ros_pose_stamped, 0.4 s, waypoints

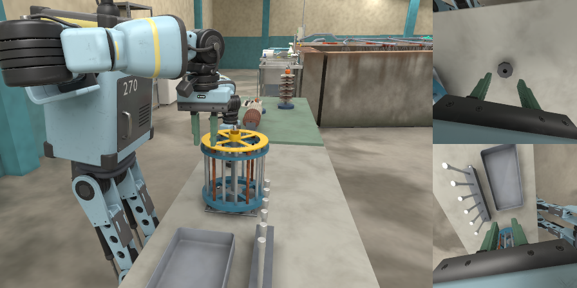R 396 -307 341, 0 0 -100, -100 -1 0, 28. L 354 302 90, -1 1 -100, 32 95 1, 56. Base. Camera 560 -950 571, -20 92 -34, 98 20 -1
right_pose: {position: {x: 0.3961, y: -0.3072, z: 0.3411}, orientation: {x: -0.712, y: 0.702, z: -0.001, w: 0.000}}
right_gripper: {position: 0.0281}
left_pose: {position: {x: 0.3544, y: 0.3021, z: 0.0902}, orientation: {x: -0.160, y: -0.987, z: -0.004, w: 0.005}}
left_gripper: {position: 0.0558}
base: {forward: 0.0000, left: 0.0000, turn_left: 0.000}

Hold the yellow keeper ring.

right_pose: {position: {x: 0.3962, y: -0.3072, z: 0.3408}, orientation: {x: -0.711, y: 0.703, z: -0.001, w: -0.001}}
left_pose: {position: {x: 0.3598, y: 0.2787, z: 0.2321}, orientation: {x: -0.160, y: -0.987, z: -0.004, w: 0.007}}
base: {forward: 0.0000, left: -0.0001, turn_left: 0.000}
